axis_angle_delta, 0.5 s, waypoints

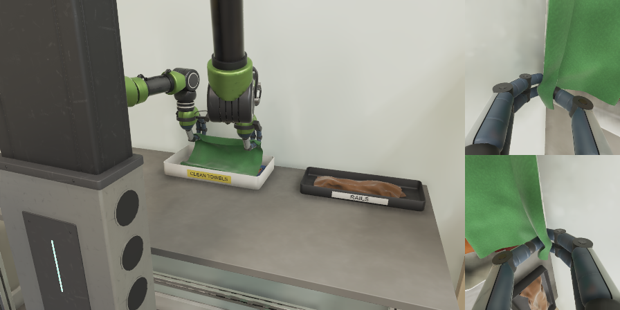R 595 -104 110, 61 -4 -79, 79 -4 61, 0, tips 0 -4 142, 12 7 145, -12 7 145. L 606 112 109, 61 -4 -79, -79 4 -61, 0, tips 0 4 142, 12 -7 145, -12 -7 144. Base. Camera -588 -517 566, 86 36 -37, 38 -92 0

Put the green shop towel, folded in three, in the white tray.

right position: 1.0 0.1 -3.3; rotation: 0.10 0.99 0.08 5.5; thumb: 0.0 0.7 -0.3; index: 0.0 -0.7 -0.3; middle: 0.0 -0.8 -0.3
left position: 0.8 0.0 -3.2; rotation: 0.06 1.00 0.02 5.4; thumb: 0.0 -0.7 -0.3; index: 0.0 0.7 -0.3; middle: 0.0 0.7 -0.3
base: 0.0 0.0 0.0
